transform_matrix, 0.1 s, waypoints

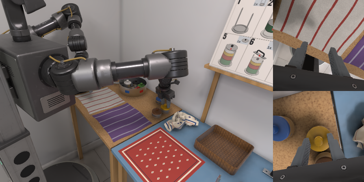R 578 -425 857, 25 -7 -97, -27 -96 0, 36. L 332 0 908, 8 0 -100, 0 -100 0, 46. Base. Camera -222 -756 1418, 71 50 -49, 59 -80 5
right matrix: 0.931 -0.268 0.249 0.578 -0.258 -0.964 -0.071 -0.425 0.259 0.002 -0.966 0.857; gripper: 0.036
left matrix: 0.996 -0.002 0.084 0.332 -0.002 -1.000 0.000 0.000 0.084 -0.001 -0.996 0.908; gripper: 0.046
base: 0.000 0.000 0.000

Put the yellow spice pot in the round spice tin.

right matrix: 0.933 -0.260 0.250 0.577 -0.250 -0.966 -0.070 -0.425 0.260 0.002 -0.966 0.857; gripper: 0.000
left matrix: 0.996 -0.002 0.084 0.332 -0.002 -1.000 0.000 0.001 0.084 -0.001 -0.996 0.908
